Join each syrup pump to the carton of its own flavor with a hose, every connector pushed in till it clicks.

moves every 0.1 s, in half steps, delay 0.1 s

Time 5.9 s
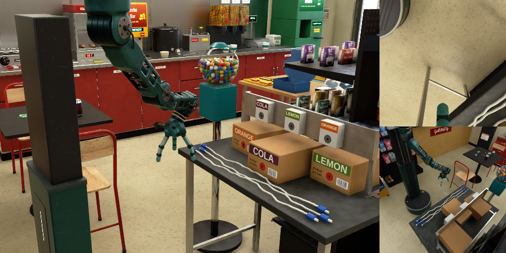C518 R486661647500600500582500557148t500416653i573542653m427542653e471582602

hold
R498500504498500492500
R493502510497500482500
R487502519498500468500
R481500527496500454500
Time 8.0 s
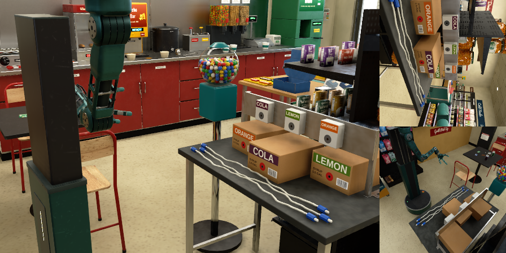C518 R426612664587515547538419455148t500416653i573542653m427542653e422599578

R416436452555490521500
R426444450549488523500
R444456459539488518500
R461468470527492513500
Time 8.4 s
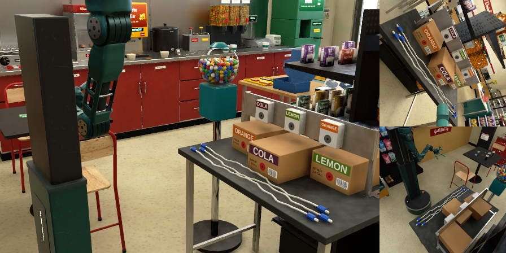C518 R408599654581508559554450432148t500416653i573542653m427542653e420602569

R479482483516496507500
R492494494506498502500
R498498500502500500500
hold
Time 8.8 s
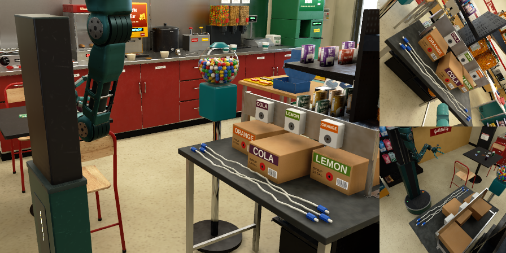C518 R404595651578506562559460430148t500416653i573542653m427542653e420603565

hold
B503500501
B511500502
B523500505
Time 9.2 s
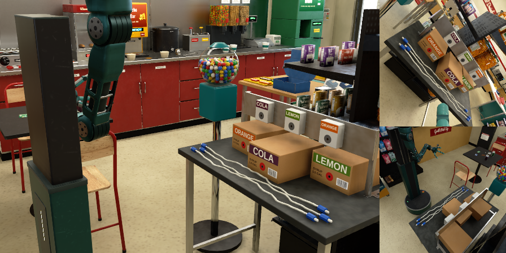C518 R404595651578505562558460429148t500416653i573542653m427542653e420603566

R508502504 B535500507
B544500509
B552501511
B559501513
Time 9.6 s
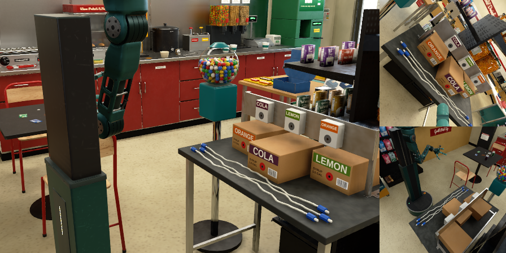C518 R413595658577505563560460430148t500416653i573542653m427542653e431603574

B563501512
B565501512
B565501513
B564501513
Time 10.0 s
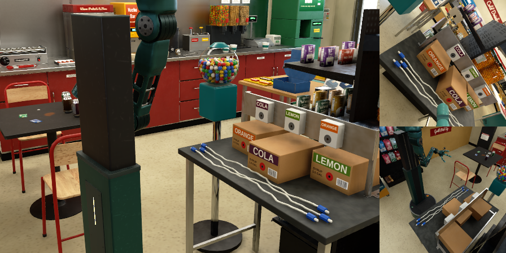C518 R433595676574505567563460433148t500416653i573542653m427542653e452603589

B560501512
B554501510
B545500508
B536500507
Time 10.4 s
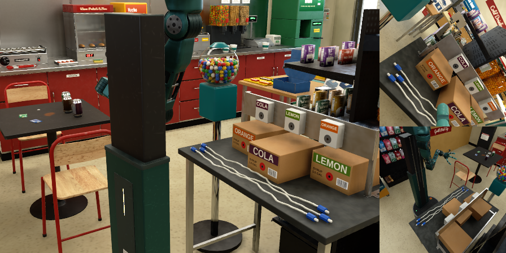C518 R449595691572506569565460436148t500416653i573542653m427542653e471603606

B526500506
B514500504
hold
hold
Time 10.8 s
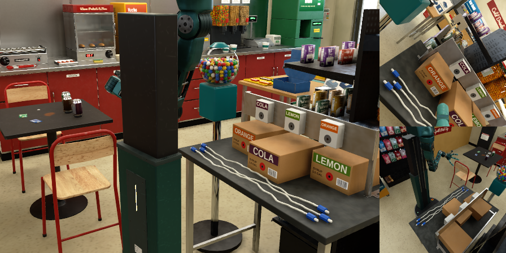C518 R455595697571506570566460436148t500416653i573542653m427542653e480603613

hold
hold
hold
hold
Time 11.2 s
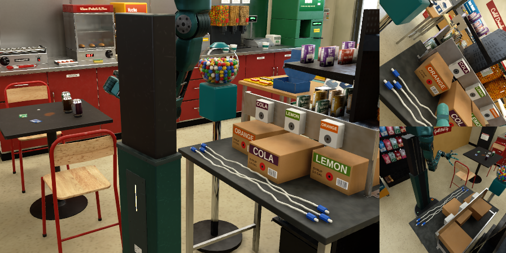C518 R453595696571505570566460436148t500416653i573542653m427542653e480603613

hold
hold
hold
R500504500
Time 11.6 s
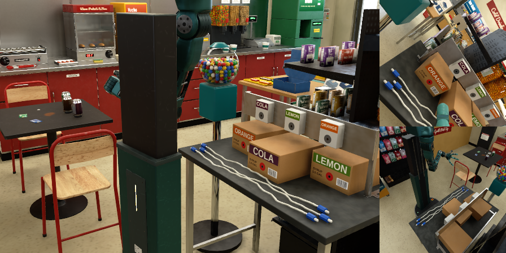C518 R454595696571506570566460436148t500416653i573542653m427542653e480603613

R502516500e500516500
R502532500e500534500
R500544500e500544500
R498550500e502544500
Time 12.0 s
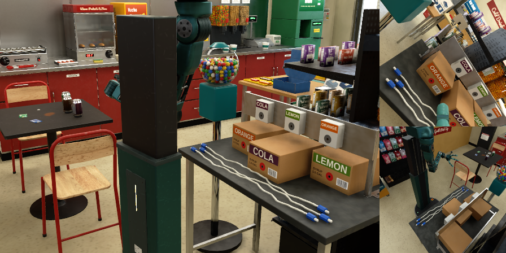C518 R454600696571506570566460436148t500416653i573542653m427542653e480606613

R498552500e502542500
R500544500e500540500
R502536500e500540500
R502524500e498538502
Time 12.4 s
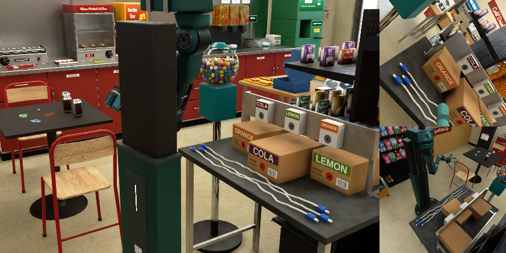C518 R454611696571505570566460436148t500416653i573542653m427542653e480615613

hold
hold
hold
hold
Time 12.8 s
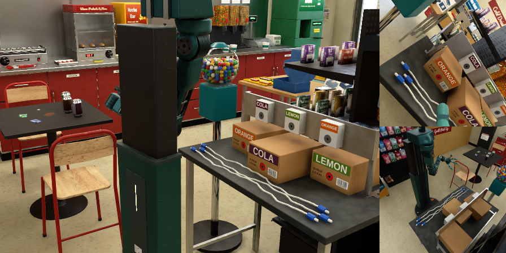C518 R454613696571506570566460436148t500416653i573542653m427542653e480620613

hold
R516516503494494502500t500504500i497498500m503498500
R532534508486486501500t500509500i492495500m508495500
R550550511480478501500t500512500i490494500m510494500
R559558513476472503500t500510500i491495500m510495500
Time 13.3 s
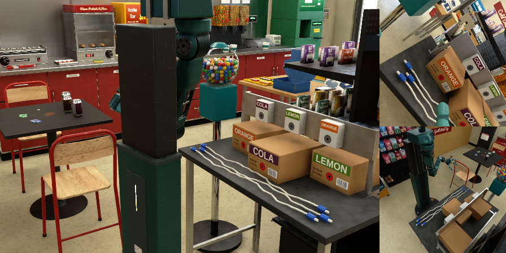C518 R457616697568510573569457442144t500420653i569540653m431540653e484622611

R565564511476470505500t500508500i491495500m509495500
R566566509476472505500t500505500i491495500m509495500
R562564509476474503500t500505500i491495500m509495500
R556560509480476503500t500506500i491495500m509495500
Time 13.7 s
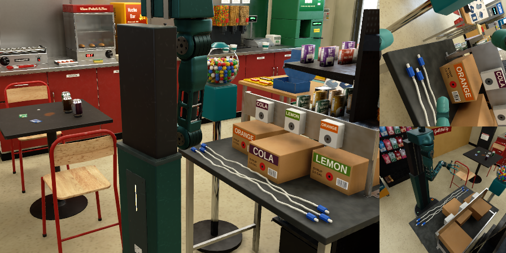C518 R470631700550525582580451466118t500432653i558533653m442533653e501624602

R552558507482478505500t500507500i490495500m510494500
R550556505482480505500t500508500i490494500m510494500
R548554502484480503500t500508500i490494500m510494500
R546554502488480503500t500508500i490494500m510494500
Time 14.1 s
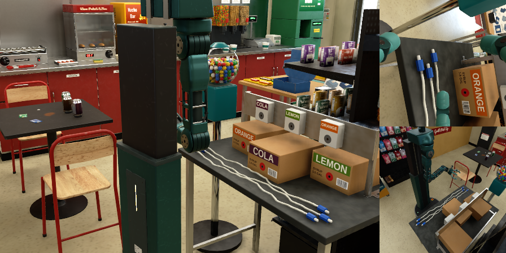C518 R481644702535539585585450487096t500439653i547527653m454527653e506624593

R544554502490482505500t500508500i490494500m510494500
R544552500490484505500t500508500i489494500m511494500
R544552500490482503500t500510500i495497500m505497500
R544552500492482504500t500512500i495497500m505497500
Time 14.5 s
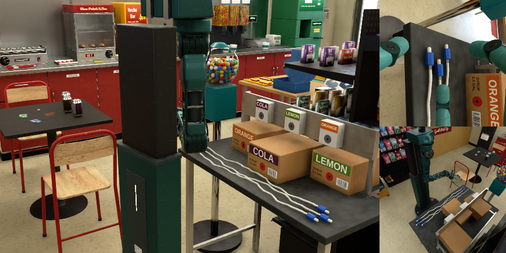C518 R491656702522547585588452504072t500449653i535520653m465520653e505624589

R542548502494484506500t500512500
R538544500494484506500t500504499i493496498m507496498
R530534500496488504500t500515495i478487491m522488491
R520524501498492502500t500504500i499500500m500500499
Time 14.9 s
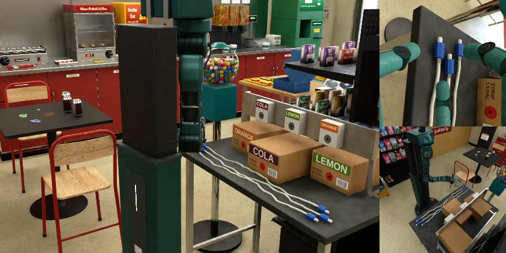C518 R500666702509553585588456518055t500462653i530517653m470517653e502624591

R510512501498496502500t500513497i489494496m510494496
Rt500496502i511507504m489507504
hold
Rt500494502
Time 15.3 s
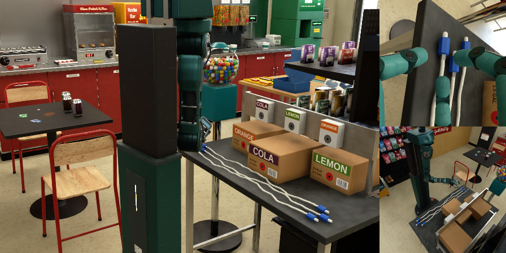C518 R503670702505554584588458521033t500472650i520512649m480512649e501624593

R502502504t500499501i503502501m497502501
R507506520
R514512543
R521518563500498498500
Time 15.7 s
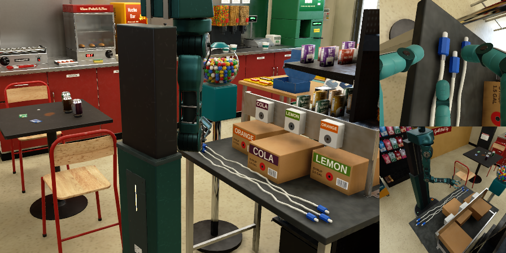C518 R503670704505554584588458521050t500467652i528516652m471516652e502624595

R524524573
R517526557
R508528532
R503526514
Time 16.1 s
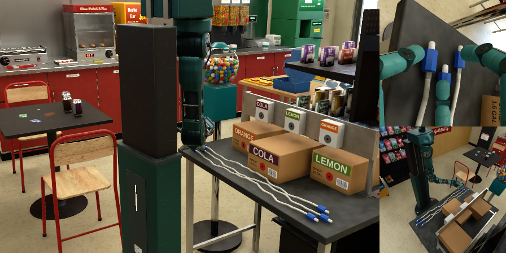C518 R508675718505553584588457522049t500467652i528516652m472516652e505624610

R502522508
R500512504
R500504502
hold
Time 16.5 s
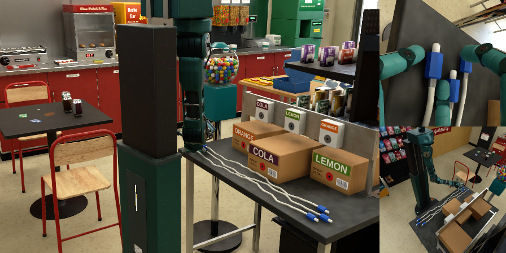C518 R508679720505553584588457522049t500467652i528516652m472516652e506623614

hold
R502504500t500505500i496497500m504498500
R502506498t500511500i491495500m509495500
R504508498t500511500i490494500m510494500
R504508500t500511500i490494500m510494500
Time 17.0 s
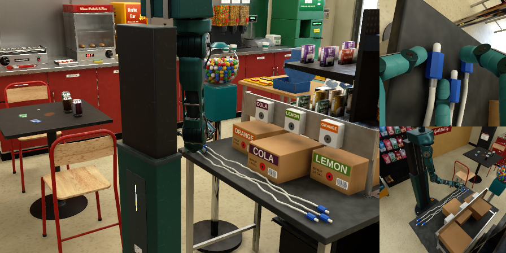C518 R508680720505554584588457522041t500472652i525514652m475515652e506623614

R504506500t500502500i496497500m504497500
R504508500t500512494i485491491m515491491
Rt500525484i471483477m531482476
Rt500534476i464479464m539477463
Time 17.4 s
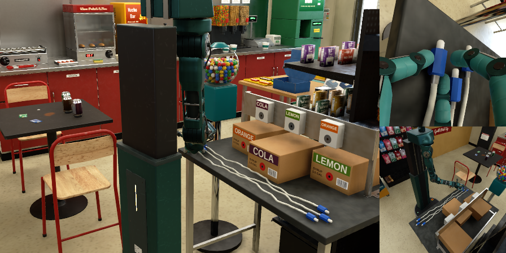C518 R509681720505553585588457522023t500480652i515509651m482511652e506623614

Rt500531479i472484474m537479467
Ri473485476
Ri475485478
hold
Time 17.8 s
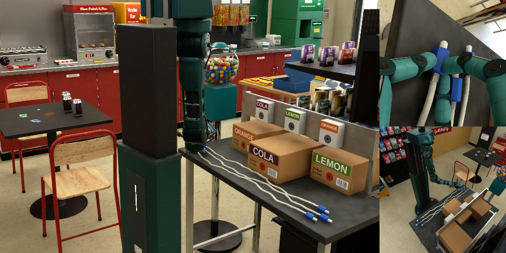C518 R509681720505553585588457522013t500483650i507504645m484509650e506623614

Ri475486479
hold
hold
Ri508505505
Ri513507507
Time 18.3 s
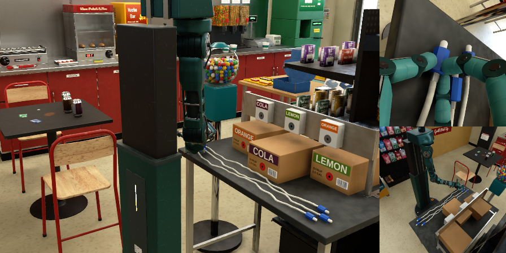C518 R509681720505553585588457522012t500483650i506504645m484509650e506623614

Ri517510508
Rt500529480i512507505
Ri498499499
Ri492495496
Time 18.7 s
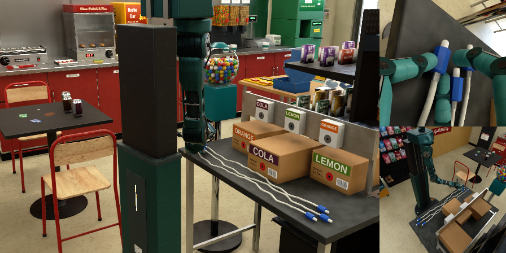C518 R509681720505553584588457522022t500484649i521512652m485509650e506623614

hold
hold
hold
R500488500
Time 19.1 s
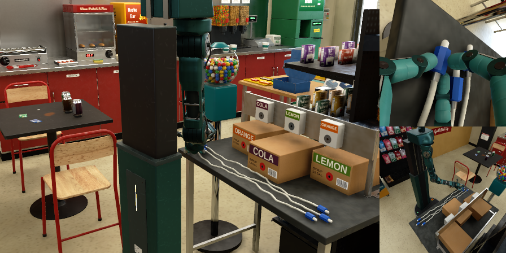C518 R509681720505554584588457522016t500484649i513508648m485509650e506623614

R502470500500502500500
R510450499500508500500
R522438493500516500500
R541432486500530500500
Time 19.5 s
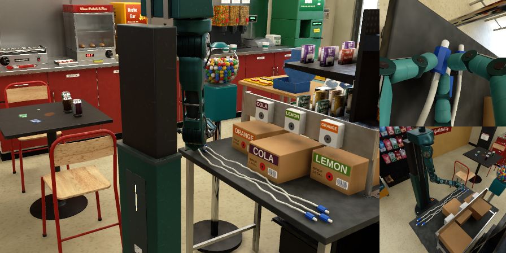C518 R510676720507554584588457520016t500484649i513507648m484509650e506624612

R557432479498542500500
R567436477498548500500
R571442478500550500500
R573448478500552500500
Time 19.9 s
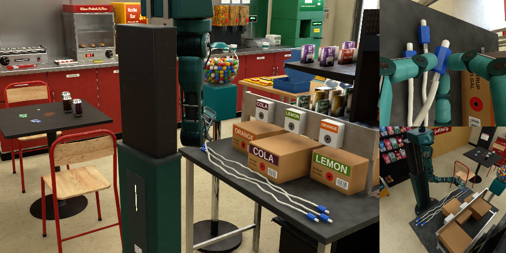C518 R522661715530555578590457495016t500484649i513507648m484509650e504624606

R573450478500552500500
R573452478500552498500
R573454478500552498500
R575456478500552500500
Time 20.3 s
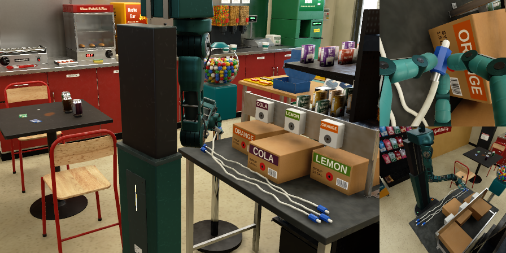C518 R537651711554555564584458466016t500484649i513507648m484509650e504624606

R577456478500552500500
R577456482500552498500
R579458486502550498500
R581464492502544498500
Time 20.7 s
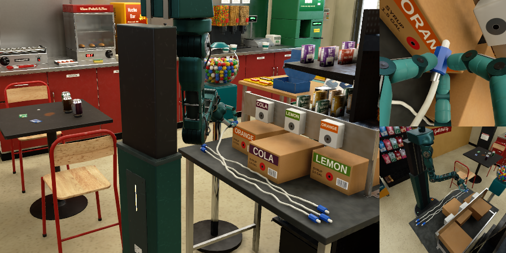C518 R557640705576555535561457433016t500484649i513507648m484509650e507623613

R580470502500536498500
R564484511500522500500
R543494516500508500500
R521498511
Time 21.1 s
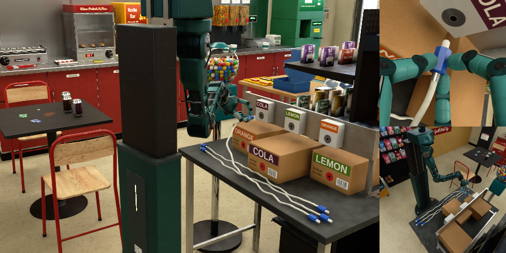C518 R572634704583554515542458420016t500484649i513507648m484509650e512620624

hold
hold
hold
R506500506500500504500
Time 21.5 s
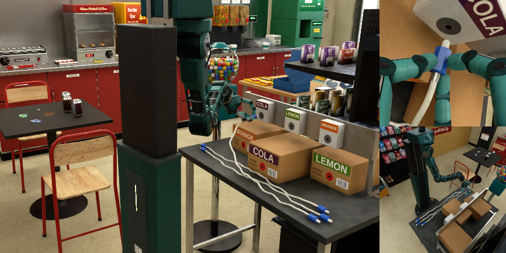C518 R576634706583554514541458419016t500484649i513507648m484509650e513620626

R511500511500500506500
R515498511500500508500
R513498511498500508500
R512498509
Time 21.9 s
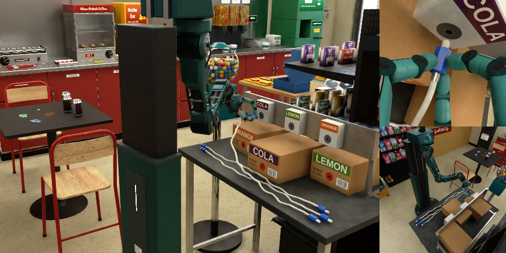C518 R578634707581557514543459419016t500484649i513507648m484509650e515619629

R512500507500500502500
R514500509
R515500511
R519500511
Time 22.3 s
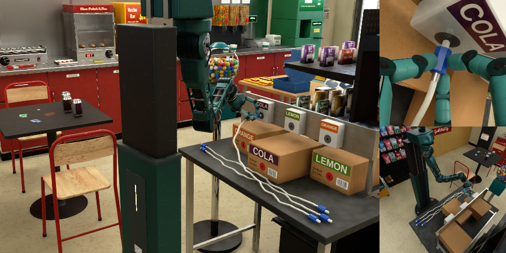C518 R580634709580559514543460419016t500484649i513507648m484509650e517617631

R521498513
R525498517
R525498517
R527496517
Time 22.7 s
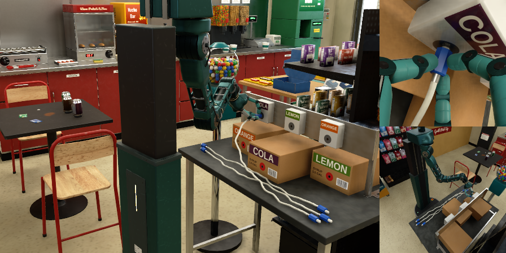C518 R583634711579559513544459420016t500485648i513507648m483510650e519616634

R527498517
hold
hold
hold
